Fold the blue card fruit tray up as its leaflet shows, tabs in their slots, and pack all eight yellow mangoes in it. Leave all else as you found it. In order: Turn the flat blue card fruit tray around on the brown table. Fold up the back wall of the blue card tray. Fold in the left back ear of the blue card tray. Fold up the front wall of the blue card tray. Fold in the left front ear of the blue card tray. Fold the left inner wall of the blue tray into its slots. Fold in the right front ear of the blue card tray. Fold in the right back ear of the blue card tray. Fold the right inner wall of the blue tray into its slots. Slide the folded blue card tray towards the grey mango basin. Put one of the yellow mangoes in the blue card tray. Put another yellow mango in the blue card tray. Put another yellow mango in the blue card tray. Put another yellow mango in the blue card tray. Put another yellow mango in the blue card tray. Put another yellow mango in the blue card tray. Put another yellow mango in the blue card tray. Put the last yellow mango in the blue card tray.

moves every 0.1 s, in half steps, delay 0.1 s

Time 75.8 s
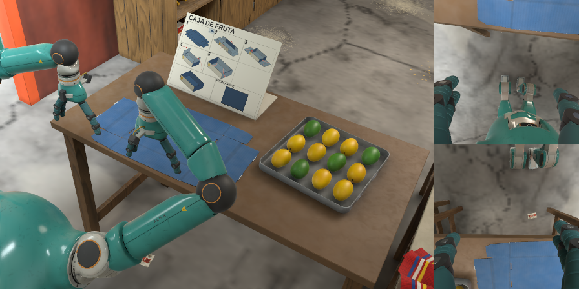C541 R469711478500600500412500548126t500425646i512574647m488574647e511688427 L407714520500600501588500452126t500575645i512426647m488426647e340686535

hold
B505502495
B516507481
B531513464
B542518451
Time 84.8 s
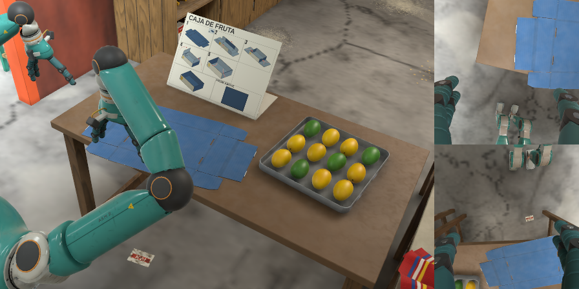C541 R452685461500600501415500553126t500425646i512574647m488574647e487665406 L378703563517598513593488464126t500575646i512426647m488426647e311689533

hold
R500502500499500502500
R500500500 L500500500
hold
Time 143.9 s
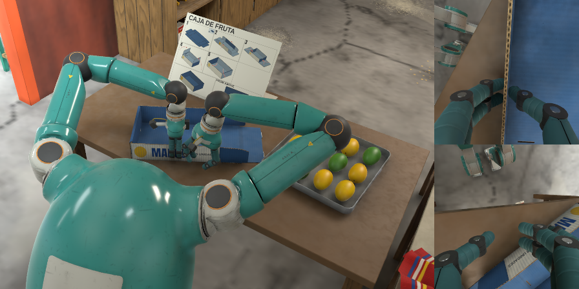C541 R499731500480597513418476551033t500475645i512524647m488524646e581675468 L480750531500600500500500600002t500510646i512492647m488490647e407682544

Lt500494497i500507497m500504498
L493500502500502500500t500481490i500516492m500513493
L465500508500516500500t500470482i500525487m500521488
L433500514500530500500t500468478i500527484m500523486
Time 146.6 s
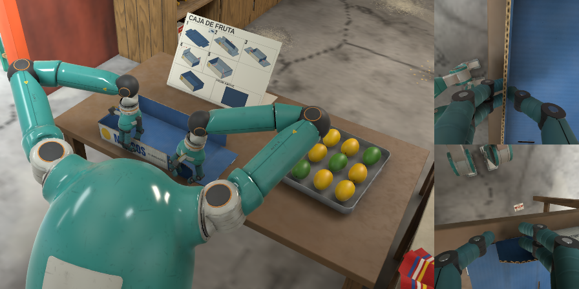C541 R490750505479597513417476550033t500475645i512524647m488524646e573681484 L443751538501600500553499585000t500507644i512494646m488494646e369686537

R538496576500498500500
R513496586e492508516
R489498586e471502538
R466498581e454500553
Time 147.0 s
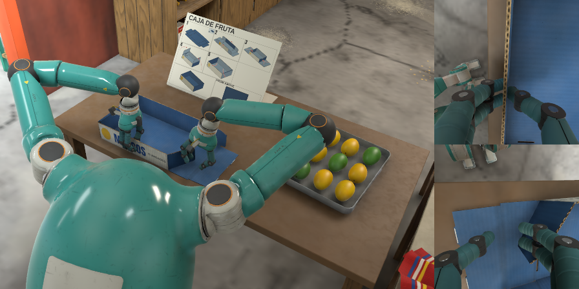C541 R496749521479597512417476550033t500475645i512524647m488524646e577684482 L443751538500600500552499585000t500507644i512494646m488494646e368686537

R446498570m500501500e444502560
R430500551e435502561
R420500532e433496554
R414500507e434494546
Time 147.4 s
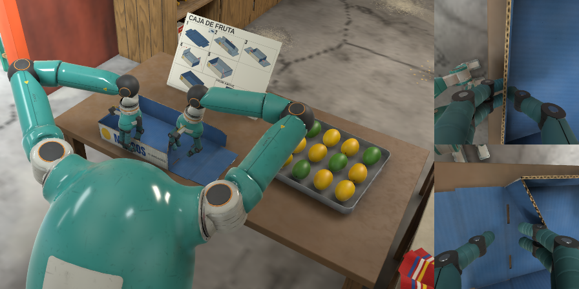C541 R483749534480597512416476550033t500475645i512524647m488525647e565685494 L443751538500600500553500585000t500507644i512494646m488494646e369686537

R421496490i500501500e441486533
R467456496
R522420517501500498500
R567436538502500494500i500501500 Lt500471480
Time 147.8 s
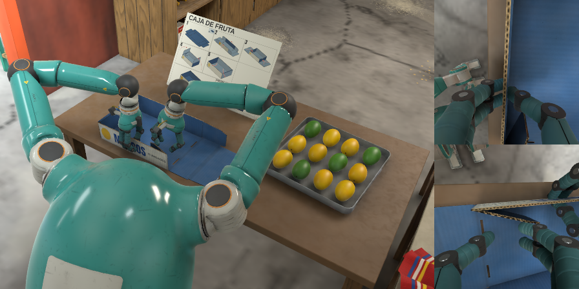C541 R472742534480597513417476550033t500475645i512524647m488525647e553681501 L443751538501600500553499585000t500507644i512494646m488494646e369686537

R593474554505500491500
R605496562507502488500e540502472
R606500565506502485500e529502479
R606498565506500485500e526506482
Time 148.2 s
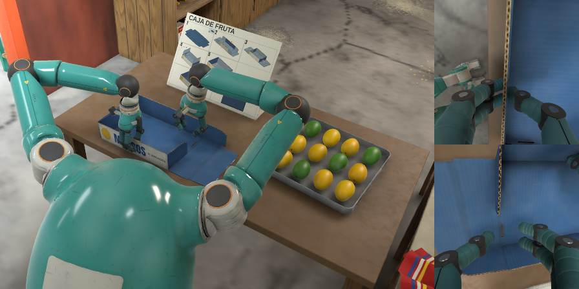C541 R493736546487598517415481550033t500475645i512525647m488525647e561679495 L443751538500600500552500585000t500507644i512494646m488494646e368686537

R608502566507500486500e523508485
R608502566507502486500e517508489
R599508560507502486500e514510492
R568538540506502489500e511520500
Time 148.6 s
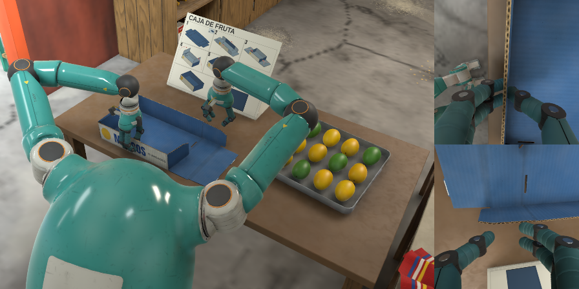C541 R517737561498598521414488549033t500475645i512525647m488525647e566681492 L443751538501600500553500585000t500507644i512494646m488494646e369686537

R533564514e513524499
R508560478
R492536446501500498500
R473514430
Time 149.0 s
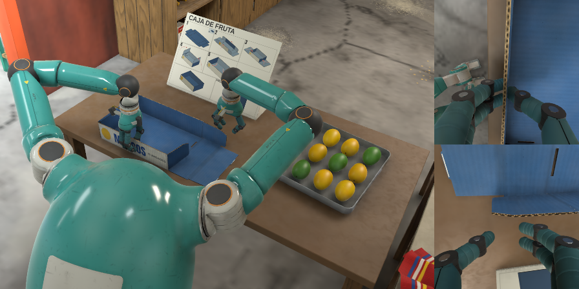C541 R524748560501597523414490550033t500475645i512525647m488525647e570685490 L443751538501600500553500585000t500507644i512494646m488494646e369686537

R453502431i500499500
R433498445i500499500
R419500466
R412500491e448484543
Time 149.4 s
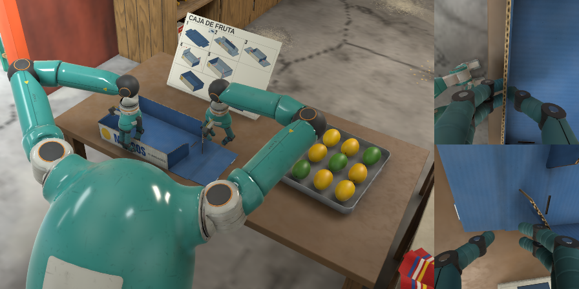C541 R512748547502597523414490550033t500475645i512524647m488525647e571684488 L443751538500600500553500585000t500507644i512494646m488494646e369686537

R412498514
R420498538i500501500
R433502558
R453504574
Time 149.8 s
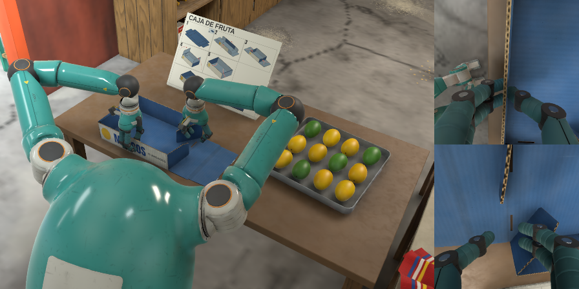C541 R494748551502597523414490550032t500475645i512524647m488524646e558682498 L443751538500600500553500585000t500507644i512494646m488494646e369686537

R471496577
R489452536e472480507
R503414486503500503500e510456478
R532432444509498522500e586474440 L500508500
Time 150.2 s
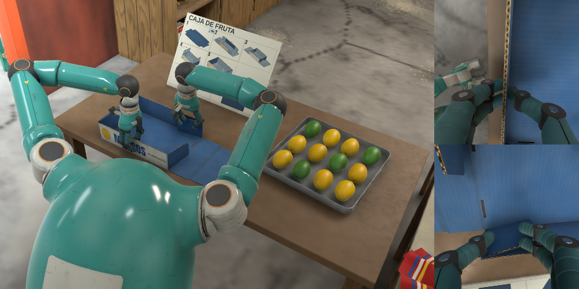C541 R488741562501597523414490549033t500475645i512524647m488524646e547683505 L443751538501600500553500585000t500507644i512494646m488494646e369686537

R560476418514496542500e647510403 L500504500
R577496407515494551500e663534371 L499502502
R576500405515494551500e646544347 L500498500
R575506402515494551500e623546324 L500494500
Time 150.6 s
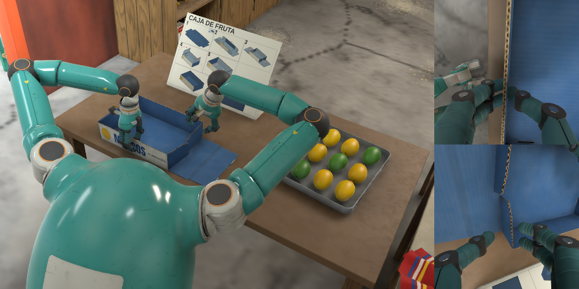C541 R501734545472590532420460544033t500475645i512524647m488525646e573682486 L443751538500600500552500585000t500507644i512494646m488494646e368685537

R573514401516494549500e593538306 L499492502499500497500
R571524407514494544500 L499492502
R563530417509494538500 L500492500498500495500t500471481i500527484m500524486
R555532427509496533500 L497488503495498492500
